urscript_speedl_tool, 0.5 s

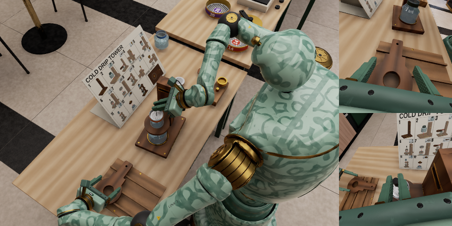R -50 876 608, -78 60 19, 24 0 97, 12. L -244 1075 363, 43 56 70, 85 0 -52, 84. Base. Camera 1144, 0 84 55, 100 0 0

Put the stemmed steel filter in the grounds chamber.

speedl(in_tool([-0.068, 0.003, 0.050, 0.00, 0.00, 0.00]), a=5) # right
rq_move(255) # right
speedl(in_tool([0.000, 0.000, 0.000, 0.00, 0.00, 0.00]), a=5) # left
rq_move(60) # left
set_base([0.000, 0.000, 0.000])
